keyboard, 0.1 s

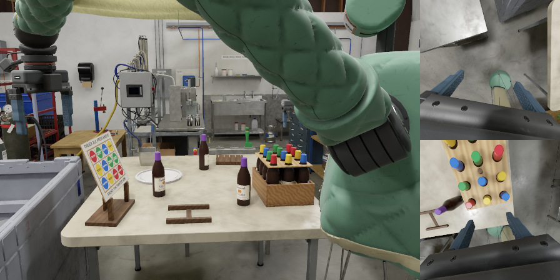R 400 267 1646, -1 100 0, 100 1 9, 70. L -369 120 766, 0 100 0, 44 0 90, 110. Base. Camera 667, 0 20 98, 100 1 0

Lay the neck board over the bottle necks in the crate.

esc
